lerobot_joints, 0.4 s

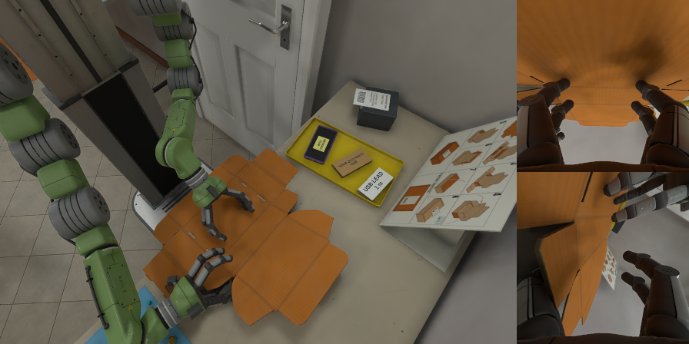R joints 18 18 30 33 121 -123 -89, 583 -111 861, 12 98 -18, -49 22 85, 71, tips 18 -49 146, 18 37 146, -18 37 146, -18 -50 146. L joints -42 -33 56 82 -10 -81 -22, 498 -11 829, 75 0 -67, -1 100 -1, 95, tips 18 55 147, 18 -56 147, -18 -55 147, -18 55 147. Torso joints 651. Base. Camera 754 -142 1578, -36 34 -87, 73 68 -4
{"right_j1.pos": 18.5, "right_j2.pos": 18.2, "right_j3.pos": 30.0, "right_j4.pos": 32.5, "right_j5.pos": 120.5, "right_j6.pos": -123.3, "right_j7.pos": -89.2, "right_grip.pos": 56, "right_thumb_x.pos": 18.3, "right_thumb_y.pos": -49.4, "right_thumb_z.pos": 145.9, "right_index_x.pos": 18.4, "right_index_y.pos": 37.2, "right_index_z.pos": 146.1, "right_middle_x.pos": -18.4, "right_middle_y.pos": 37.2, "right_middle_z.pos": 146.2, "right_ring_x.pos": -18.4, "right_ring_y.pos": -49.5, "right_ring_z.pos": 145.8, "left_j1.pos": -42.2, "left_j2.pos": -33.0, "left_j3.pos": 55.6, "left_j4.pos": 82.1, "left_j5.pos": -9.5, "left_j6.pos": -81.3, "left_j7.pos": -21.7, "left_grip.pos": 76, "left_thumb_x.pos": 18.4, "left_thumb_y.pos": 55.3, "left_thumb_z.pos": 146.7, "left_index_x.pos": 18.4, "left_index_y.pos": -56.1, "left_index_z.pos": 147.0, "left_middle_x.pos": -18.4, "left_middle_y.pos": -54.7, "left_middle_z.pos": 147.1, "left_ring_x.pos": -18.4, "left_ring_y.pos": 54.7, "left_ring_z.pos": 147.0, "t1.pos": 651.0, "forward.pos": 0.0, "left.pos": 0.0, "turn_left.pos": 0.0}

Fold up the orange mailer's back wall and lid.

{"right_j1.pos": 18.5, "right_j2.pos": 18.0, "right_j3.pos": 30.2, "right_j4.pos": 32.7, "right_j5.pos": 120.5, "right_j6.pos": -123.2, "right_j7.pos": -89.1, "right_grip.pos": 0, "right_thumb_x.pos": 18.3, "right_thumb_y.pos": -13.3, "right_thumb_z.pos": 140.4, "right_index_x.pos": 18.4, "right_index_y.pos": -3.0, "right_index_z.pos": 135.1, "right_middle_x.pos": -18.4, "right_middle_y.pos": -3.1, "right_middle_z.pos": 135.2, "right_ring_x.pos": -18.4, "right_ring_y.pos": -2.8, "right_ring_z.pos": 136.9, "left_j1.pos": -42.3, "left_j2.pos": -32.8, "left_j3.pos": 55.1, "left_j4.pos": 81.6, "left_j5.pos": -10.0, "left_j6.pos": -81.1, "left_j7.pos": -21.3, "left_grip.pos": 64, "left_thumb_x.pos": 19.3, "left_thumb_y.pos": 51.8, "left_thumb_z.pos": 147.2, "left_index_x.pos": 18.4, "left_index_y.pos": -50.6, "left_index_z.pos": 147.6, "left_middle_x.pos": -18.4, "left_middle_y.pos": -55.1, "left_middle_z.pos": 147.0, "left_ring_x.pos": -18.4, "left_ring_y.pos": 55.1, "left_ring_z.pos": 147.0, "t1.pos": 650.6, "forward.pos": 0.0, "left.pos": 0.0, "turn_left.pos": 0.0}
